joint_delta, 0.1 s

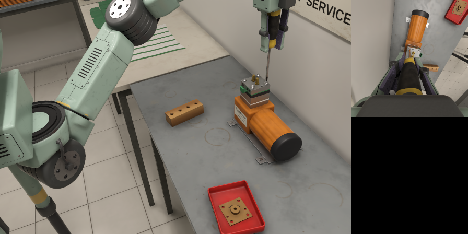R joints -37 122 84 56 -114 -112 52, 799 47 281, -1 0 -100, -98 -22 1, 24. Torso joints 617. Base. Camera 375 -552 665, 19 74 -64, 93 -34 -11

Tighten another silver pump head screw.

R500516528496472512201476 B500500500
